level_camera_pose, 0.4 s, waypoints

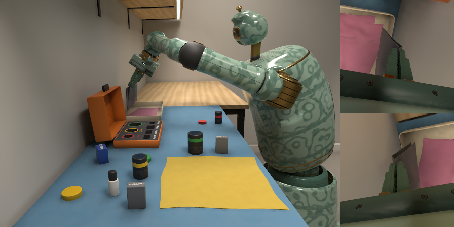R -171 140 1329, -56 83 2, 83 56 -2, 3. L -173 140 1109, -57 82 1, -82 -57 2, 3. Base. Camera 1087, -1 24 97, 100 3 0
R457535582444583502583556498003 L457535527443582501418443502003 B500500500

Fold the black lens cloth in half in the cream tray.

R449538582438579502579562497000 L448538528437578502422437503000
